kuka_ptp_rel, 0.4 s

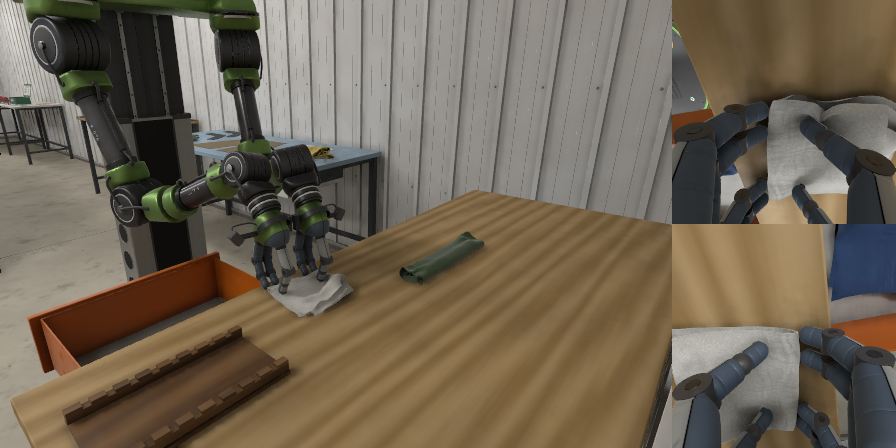R joints -17 16 99 -16 -74 -158, 609 -93 878, 6 -1 -100, -99 10 -6, 28, tips 0 -23 145, 12 22 146, -12 22 146. L joints -24 22 90 -8 -69 -169, 627 -1 878, 5 -2 -100, 97 -22 6, 28, tips 0 23 145, 12 -22 147, -12 -22 146. Torso joints 598. Base. Camera 1226 -561 1279, -65 68 -34, 73 69 -1

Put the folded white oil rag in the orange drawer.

R: PTP_REL {A1 0.32, A2 0.72, A3 -1.03, A4 0.34, A5 0.07, A6 -0.17}
R: GRIP(19.1)
R: SET_thumb({thumb_x 0.0, thumb_y 4.3, thumb_z -0.2})
R: SET_index({index_x 0.0, index_y -5.4, index_z 0.0})
R: SET_middle({middle_x 0.0, middle_y -4.0, middle_z 0.0})
L: PTP_REL {A1 0.12, A2 0.63, A3 -1.07, A4 0.07, A5 0.44, A6 -0.05}
L: GRIP(17.9)
L: SET_thumb({thumb_x 0.0, thumb_y -4.7, thumb_z -0.2})
L: SET_index({index_x 0.0, index_y 5.1, index_z 0.2})
L: SET_middle({middle_x 0.0, middle_y 5.3, middle_z -0.1})
